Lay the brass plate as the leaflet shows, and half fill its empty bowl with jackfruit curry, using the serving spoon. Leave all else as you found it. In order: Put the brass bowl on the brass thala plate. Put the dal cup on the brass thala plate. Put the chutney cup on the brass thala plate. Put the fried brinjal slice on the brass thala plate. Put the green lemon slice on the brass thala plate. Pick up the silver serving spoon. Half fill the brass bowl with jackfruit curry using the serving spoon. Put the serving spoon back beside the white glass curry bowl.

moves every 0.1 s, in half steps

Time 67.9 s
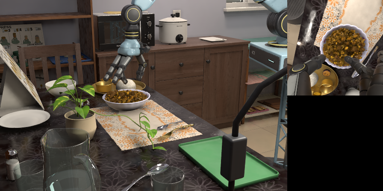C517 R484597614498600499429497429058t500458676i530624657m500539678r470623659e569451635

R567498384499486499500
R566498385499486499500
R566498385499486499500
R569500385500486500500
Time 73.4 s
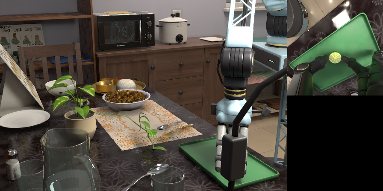C517 R562622481499600497475497403036t500470676i530618663m500529678r470621660e591471558

Rr500492506
Ri500499500r500493505
Ri500499501
R500496500i500498501r500497502
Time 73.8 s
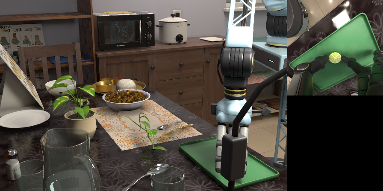C517 R562622481499600497475497403035t500470676i530617663m500528678r470612667e591470558

R499482501i500496503
R500462503i500499501
R500432503
R497412506
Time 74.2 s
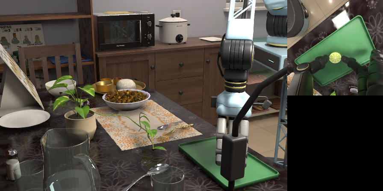C517 R562615481499600497475497403035t500470676i530614666m500529678r470611667e592466561

R492408517501502499500
R483420537501504499500
R471446564501506499500
R459470587500508500500
